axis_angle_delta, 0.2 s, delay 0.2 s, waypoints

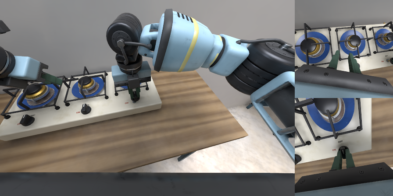R 465 48 104, -1 -1 -100, 25 -97 0, 12. L 465 314 171, 49 -4 -87, -10 -100 -1, 28. Base. Head 0 52. Camera 201 1 419, 62 0 -79, 0 -100 0

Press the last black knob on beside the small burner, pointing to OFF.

right position: -0.2 0.6 -1.2; rotation: 0.72 -0.12 -0.68 0.3; gripper: 0.0
left position: 0.0 -0.1 0.0
base: 0.0 0.0 0.0
head: 0.2 0.0
